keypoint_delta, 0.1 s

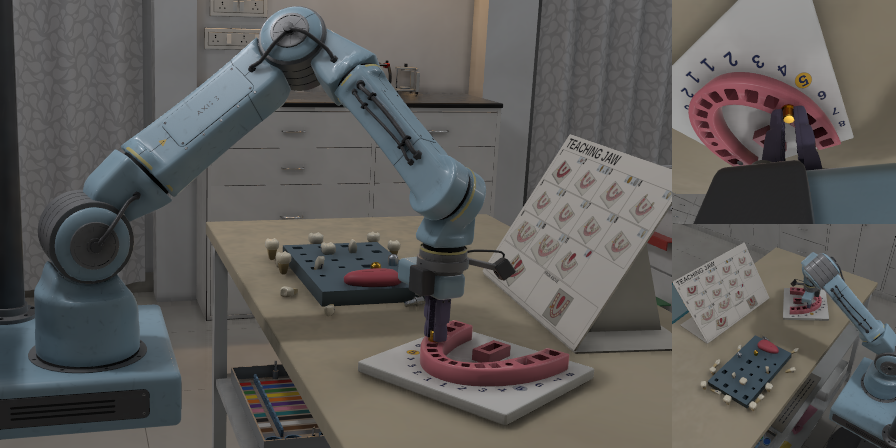R 154 438 1254, -1 100 0, -49 -1 87, 10. Base. Camera 494, 1 23 97, 100 -3 0

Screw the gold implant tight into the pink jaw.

R498506500487500507512500494 B500500500
